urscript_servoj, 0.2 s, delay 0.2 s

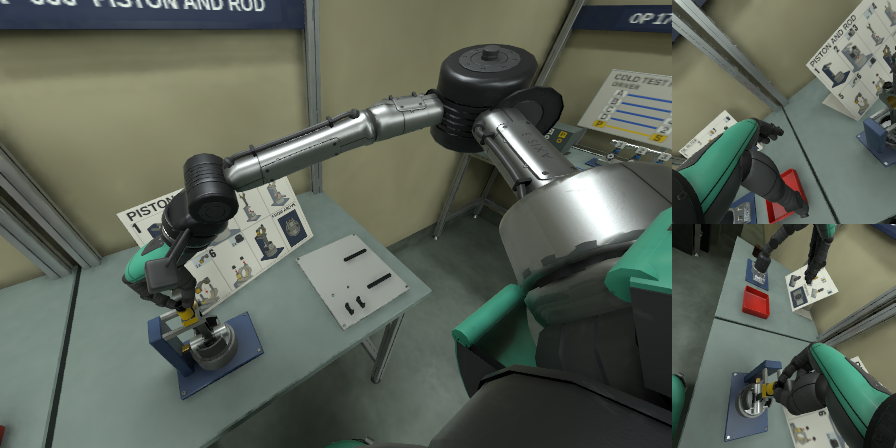R joints 110 35 -109 116 84 -41 25, 399 38 235, -1 -1 -100, 49 87 -1, 0, tips 15 36 124, 16 59 125, 6 44 68, -10 40 60, -21 40 54. L joints 55 85 -38 135 71 -78 50, 401 271 312, 0 0 -100, -100 0 0, 96, tips 15 12 123, 21 -106 124, 4 -106 125, -13 -107 122, -28 -104 102. Torso joints 346. Base. Camera 88 -46 583, 63 -42 -65, -54 -84 2
servoj([1.9171, 0.6071, -1.9103, 2.0285, 1.4746, -0.7229, 0.4361]) # right
rq_move(254) # right
set_thumb([0.015, 0.036, 0.124]) # right
set_index([0.016, 0.059, 0.125]) # right
set_middle([0.006, 0.044, 0.068]) # right
set_ring([-0.010, 0.040, 0.060]) # right
set_little([-0.021, 0.040, 0.054]) # right
servoj([0.9565, 1.4859, -0.6597, 2.3633, 1.2340, -1.3656, 0.8671]) # left
rq_move(0) # left
set_thumb([0.015, 0.012, 0.123]) # left
set_index([0.021, -0.106, 0.124]) # left
set_middle([0.004, -0.106, 0.125]) # left
set_ring([-0.013, -0.107, 0.122]) # left
set_little([-0.028, -0.104, 0.102]) # left
set_torso([0.346])
set_base([0.000, 0.000, 0.0000])

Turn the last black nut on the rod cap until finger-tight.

servoj([1.9990, 0.4426, -1.9345, 2.1192, 1.1052, -1.1130, 1.5210]) # right
rq_move(255) # right
set_thumb([0.017, 0.053, 0.118]) # right
set_index([0.018, 0.043, 0.119]) # right
set_middle([0.006, 0.044, 0.064]) # right
set_ring([-0.010, 0.041, 0.056]) # right
set_little([-0.021, 0.041, 0.052]) # right
servoj([0.9574, 1.4887, -0.6579, 2.3633, 1.2375, -1.3648, 0.8659]) # left
set_torso([0.345])
set_base([0.000, 0.000, -0.0001])
